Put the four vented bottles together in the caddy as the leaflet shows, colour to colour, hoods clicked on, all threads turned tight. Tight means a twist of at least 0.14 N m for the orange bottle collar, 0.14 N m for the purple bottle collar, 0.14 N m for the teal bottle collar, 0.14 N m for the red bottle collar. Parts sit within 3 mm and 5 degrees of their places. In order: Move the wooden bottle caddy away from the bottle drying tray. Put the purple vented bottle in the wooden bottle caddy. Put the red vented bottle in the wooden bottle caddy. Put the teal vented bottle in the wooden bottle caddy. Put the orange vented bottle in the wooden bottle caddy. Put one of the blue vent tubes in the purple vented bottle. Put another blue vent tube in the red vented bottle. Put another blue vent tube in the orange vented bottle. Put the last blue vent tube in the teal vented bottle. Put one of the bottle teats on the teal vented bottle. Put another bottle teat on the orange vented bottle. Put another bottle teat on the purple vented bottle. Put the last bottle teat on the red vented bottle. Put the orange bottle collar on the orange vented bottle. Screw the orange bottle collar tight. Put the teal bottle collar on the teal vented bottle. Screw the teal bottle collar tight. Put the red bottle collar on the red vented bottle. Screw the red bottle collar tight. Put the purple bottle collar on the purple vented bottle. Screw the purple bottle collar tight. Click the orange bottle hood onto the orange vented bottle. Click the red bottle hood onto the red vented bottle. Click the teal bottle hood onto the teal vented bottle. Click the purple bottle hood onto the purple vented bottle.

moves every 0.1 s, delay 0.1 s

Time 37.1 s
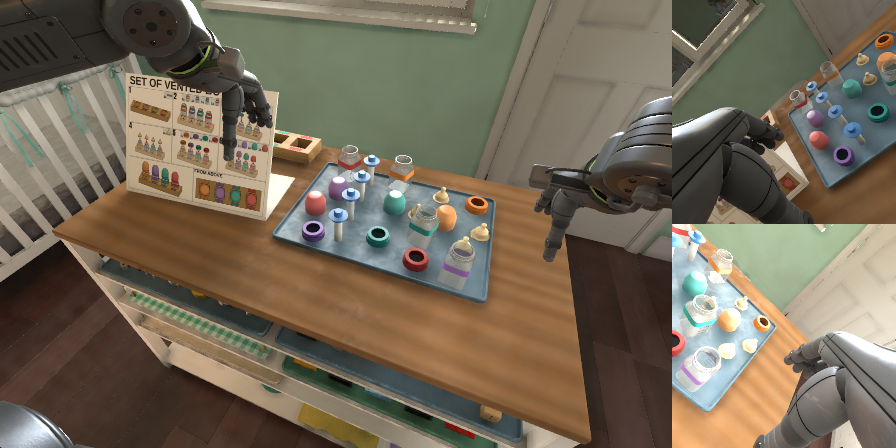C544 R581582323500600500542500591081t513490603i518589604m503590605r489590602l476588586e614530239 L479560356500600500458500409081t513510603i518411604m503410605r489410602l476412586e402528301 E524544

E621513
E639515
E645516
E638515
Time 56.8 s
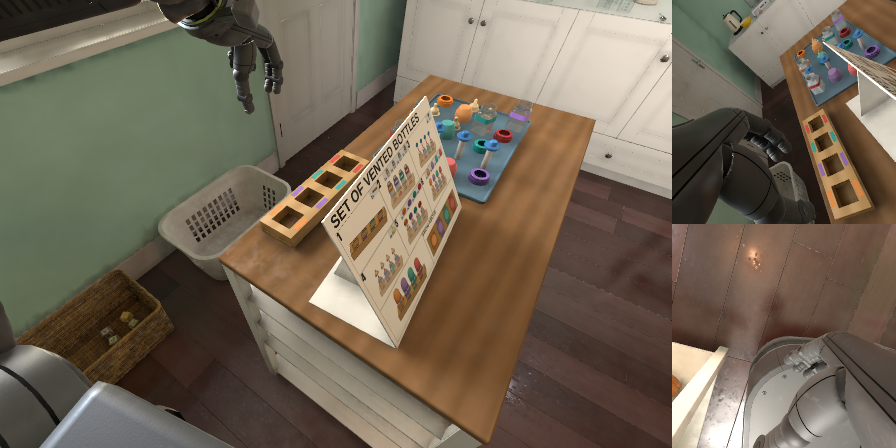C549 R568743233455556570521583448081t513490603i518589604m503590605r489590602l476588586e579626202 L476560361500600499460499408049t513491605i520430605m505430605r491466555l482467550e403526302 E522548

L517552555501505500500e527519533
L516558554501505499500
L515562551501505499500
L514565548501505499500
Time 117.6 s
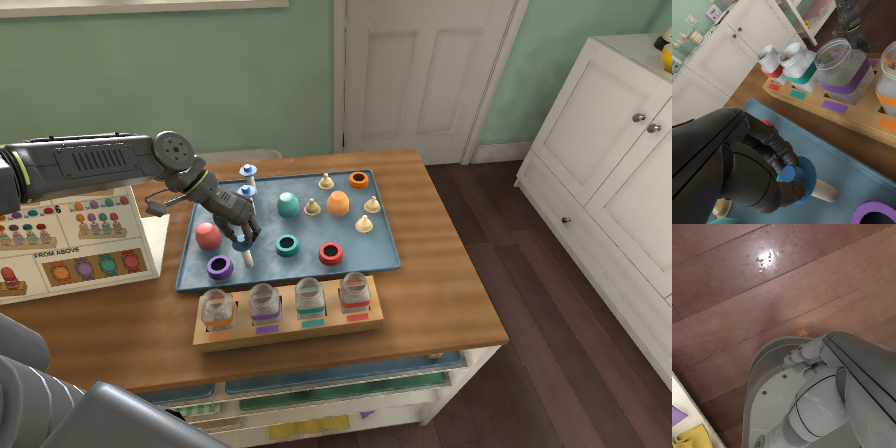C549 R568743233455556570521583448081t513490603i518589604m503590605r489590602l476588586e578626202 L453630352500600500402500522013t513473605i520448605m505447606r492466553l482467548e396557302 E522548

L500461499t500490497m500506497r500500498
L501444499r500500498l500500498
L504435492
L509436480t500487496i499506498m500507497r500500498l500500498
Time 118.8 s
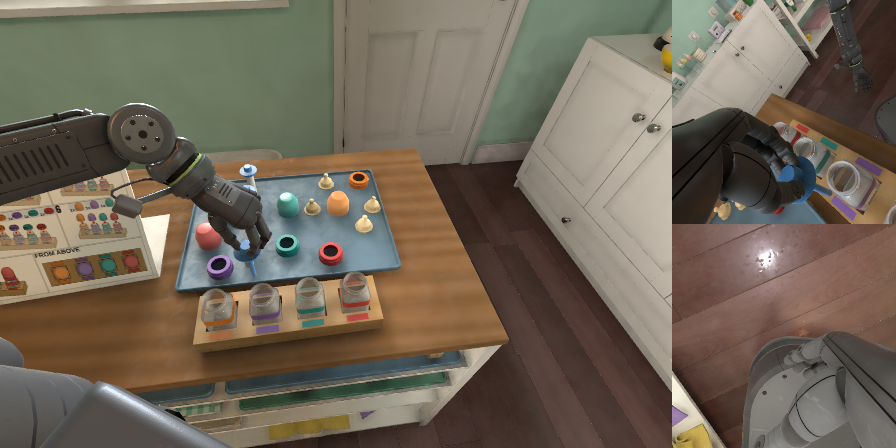C549 R568743234455556570521583448081t513490603i518589604m503590605r489590602l476588586e578626203 L467603322499600501402499522012t513473604i520449605m505448605r492466548l482465543e385555288 E522548

hold
hold
L501500498
hold
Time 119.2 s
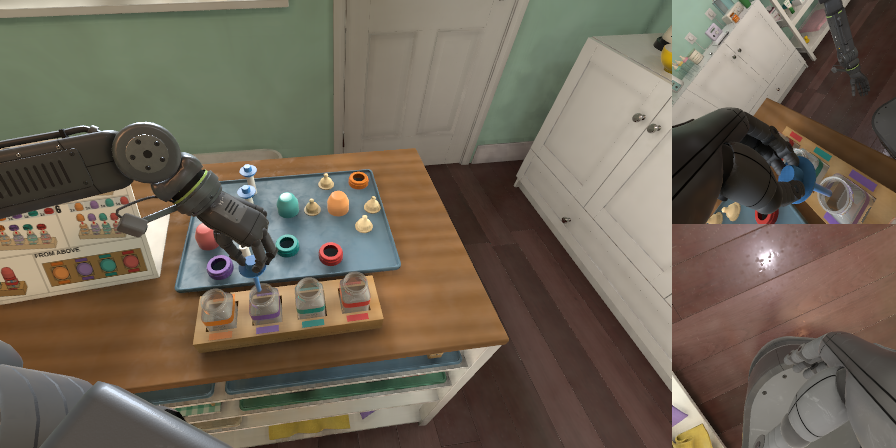C549 R568743233455556570521583448081t513490603i518589604m503590605r489590602l476588586e578626203 L468605320500600500403500522012t513473604i520449605m505448605r491465547l482465543e385555287 E522548

hold
L500506499502500498500
L500514499503500497500
L499525499
L499534498
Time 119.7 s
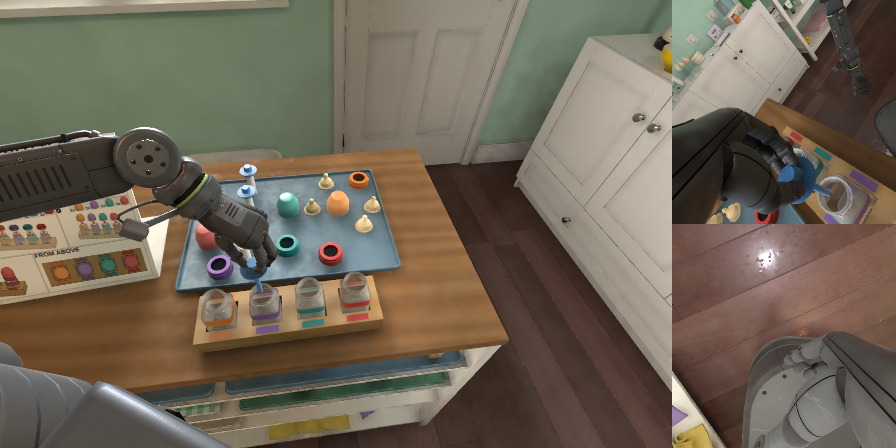C549 R568743234455556570521583448081t513490603i518589604m503590605r489590602l476588586e578626203 L469607320502600502403501522012t513473604i520449605m505448605r491465547l482465543e385556286 E522548

L500539499t500486496r500499499
L500539499
L500532499
L500523498
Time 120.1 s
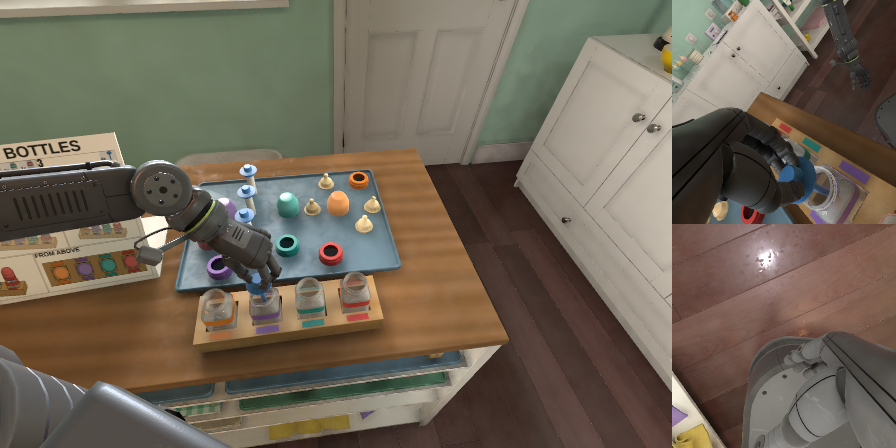C549 R568743233455556570521583448081t513490603i518589604m503590605r489590602l476588586e578626203 L469620320502600502403502522012t512473605i520449605m505448605r491464547l482465543e386557289 E522548

L500512499
L500505499
hold
hold
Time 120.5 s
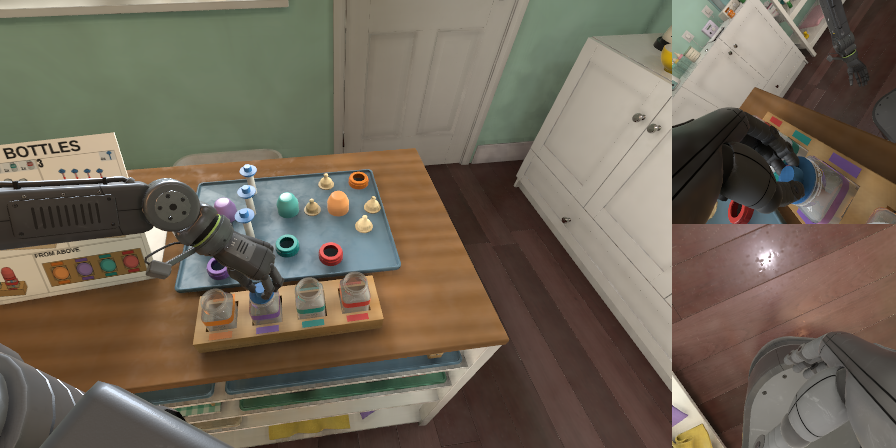C549 R568743234455556570521583448081t513490603i518589604m503590605r489590602l476588586e577626203 L468625320502600502403502522012t512473605i520449605m505448605r491464547l482465543e386557290 E522548

Lt501489497i499504499m500506498
Lt500496499i500501500m500502499
Lt500501500i500499500m500499500
Lt500502500i500499500m500499500
Lt500502500i500498500m500498500
Lt500503500i500498500m500498500
Lt500507500i500494500m500494500r500501501l500500501
Lt501509500i500494500l501502502
Lt501509500r500502505l500502504
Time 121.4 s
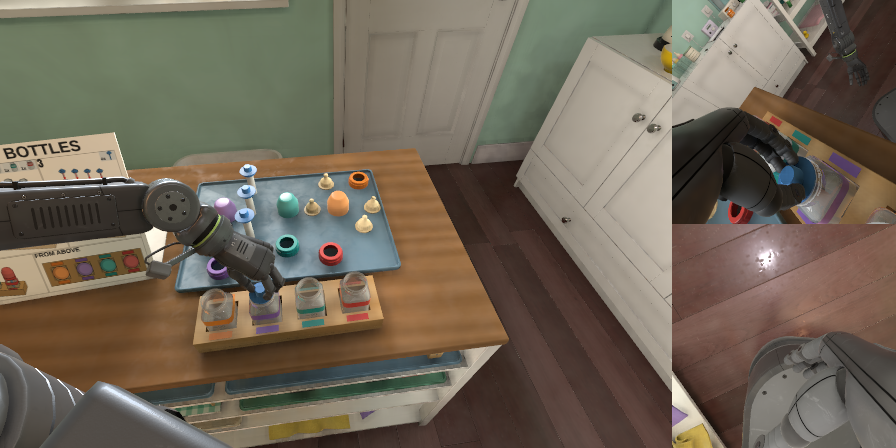C549 R568743234455556570521583448081t513490603i518589604m503590605r489590602l476588586e578626203 L468625320502600502403502522021t512477604i521444605m505442606r491465547l482465543e386557289 E522548

Li499497500m500498500r500501504l500501503
L501499499t500501500l500500502
Lt500498500r500500502l501500501
L500496499m501499500l501500501
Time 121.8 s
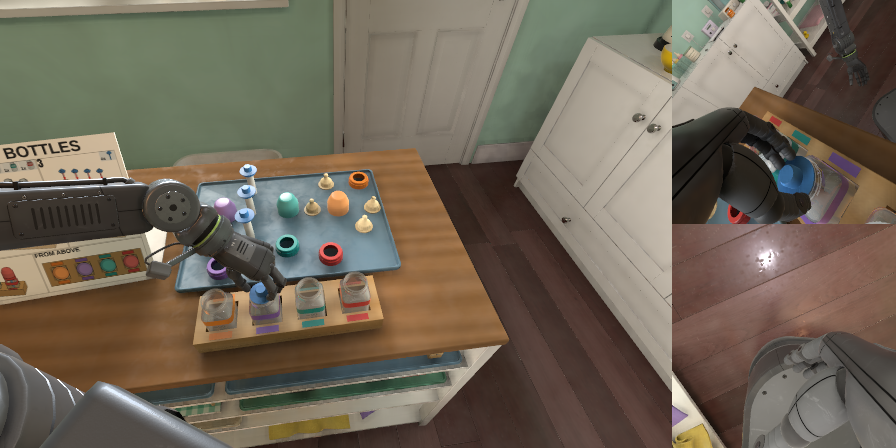C549 R568743233455556570521583448081t513490603i518589604m503590605r489590602l476588586e578626203 L469625320502600502403502522031t513484604i520440605m505440605r491466551l482467547e386557290 E522548

L499485502500499500500t500498500r500500502l500500501
L497473508500498500500l500500501
L491467525500496501500r500500502l500500501
L485468544499495501500m499501500l500500501
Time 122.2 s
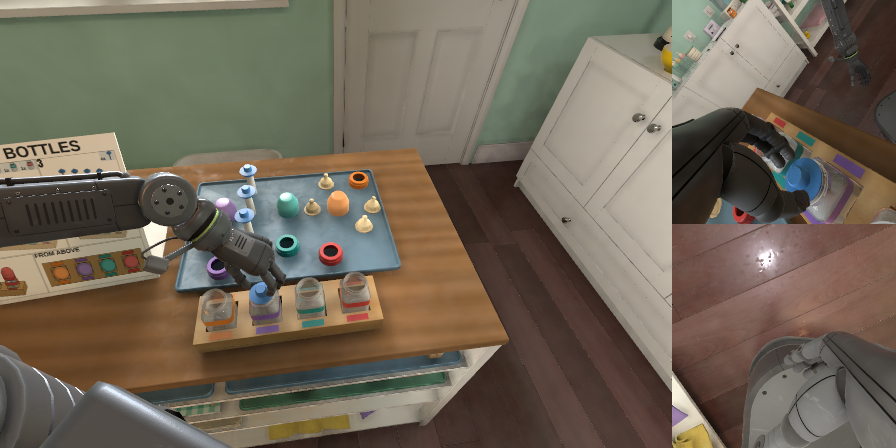C549 R568743233455556570521583448081t513490603i518589604m503590605r489590602l476588586e578626203 L468619321502600502402502521030t513482604i520440605m506439605r491466553l482467548e386557288 E522548

L479478559499494501500r500500502l500500501
L477488567499494501500l500500501
L476498570499494501500l501500501
L476504570500493501500
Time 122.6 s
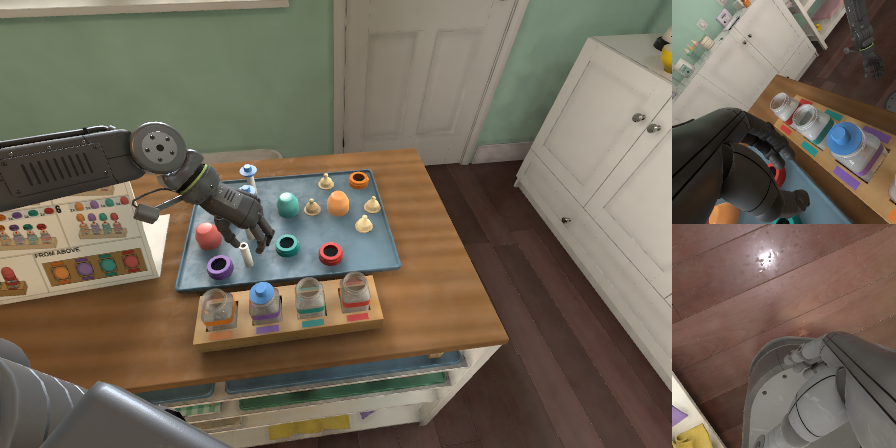C549 R568743233455556570521583448081t513490603i518589604m503590605r489590602l476588586e578626203 L461613341501600501401501514029t513482604i520440605m505440605r492466555l482467549e390555295 E522548

L476510568500493501500
L477514564501494501500e527501533
L482517551501495501500e526502529
L487517537501496501500
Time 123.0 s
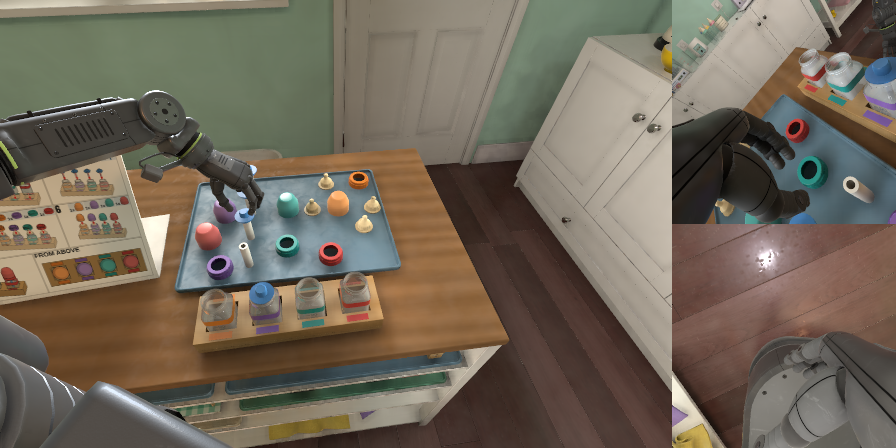C549 R568743233455556570521583448081t513490603i518589604m503590605r489590602l476588586e578626202 L454616363501600499400501507029t513482604i520440605m505440605r492466556l482467550e399556306 E522548

L493512520
L496507509
hold
hold
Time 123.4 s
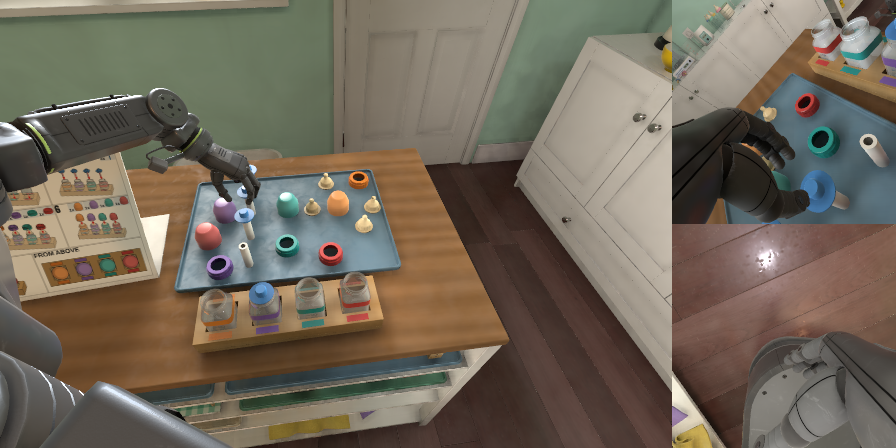C549 R568743233455556570521583448081t513490603i518589604m503590605r489590602l476588586e578626202 L451620371501600499400501505029t513482604i520440605m505440605r492466556l482467550e402557309 E522548

hold
hold
L501510499
L501520499501500501500
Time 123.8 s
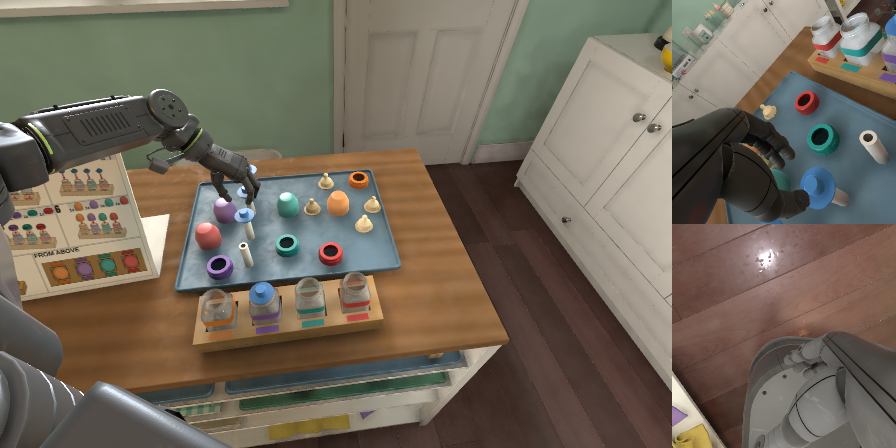C549 R568743233455556570521583448081t513490603i518589604m503590605r489590602l476588586e578626202 L451621371500600500400500505029t513482604i520440605m505440605r492466556l482467550e402557309 E522548

L501526499
L501525499
L501517499
hold
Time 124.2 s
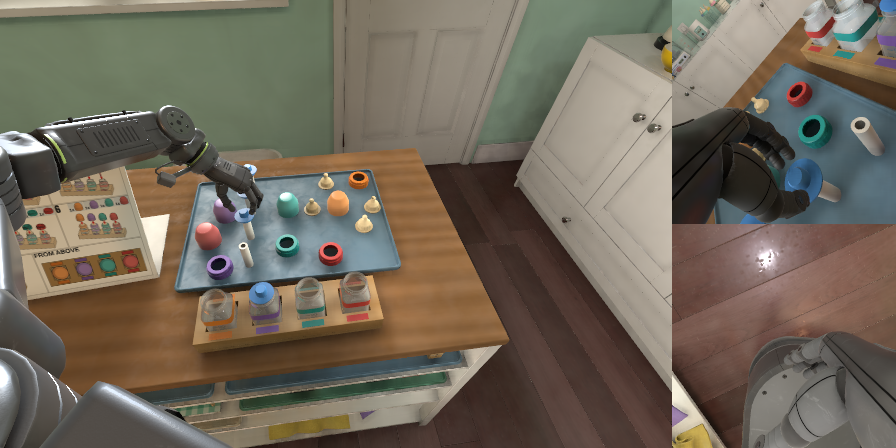C549 R568743233455556570521583448081t513490603i518589604m503590605r489590602l476588586e578626202 L451629371499600500400499505029t513482604i520440605m505440605r492466556l482467550e404560310 E522548

hold
hold
hold
Lt500495500i500505500m500505500
hold
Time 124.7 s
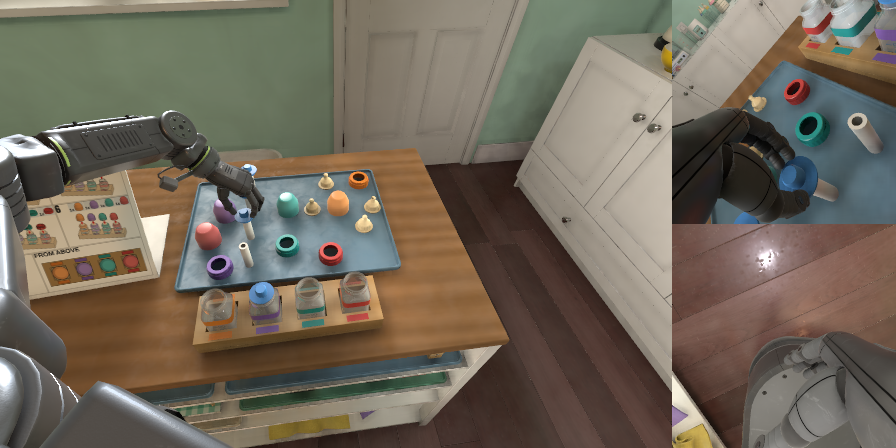C549 R568743233455556570521583448081t513490603i518589604m503590605r489590602l476588586e578626202 L451630371499600501400499505027t513481604i520441605m505441605r492466556l482467550e404560310 E522548

Li500505500m500505500
Lt500496500i500505500m500505500
Lt500496500i500505500m500505500
Li500505500m500506500
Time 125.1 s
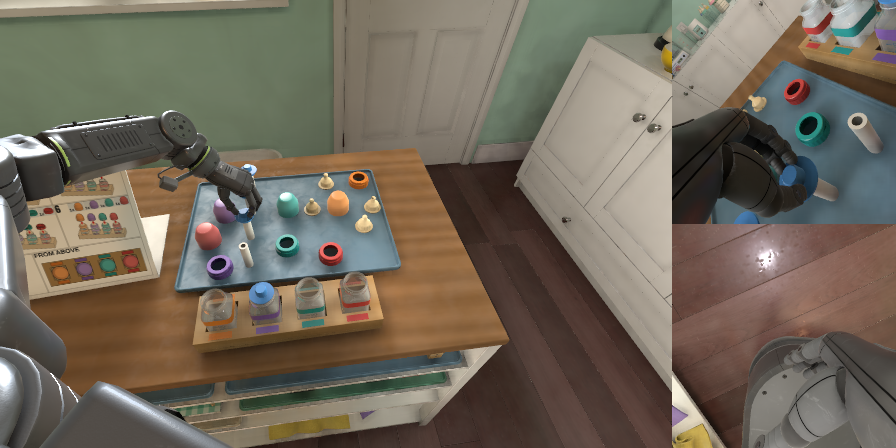C549 R568743233455556570521583448081t513490603i518589604m503590605r489590602l476588586e578626202 L451630371499600501400499505016t513476605i520447605m505448606r492466556l482467550e404560310 E522548

Lt500501500i500501500m500504500
Lt500495498i500502499m500502498r500500499
Lt501488496i499504498m500503497r500500497l500500498
Lt501488497m500503498
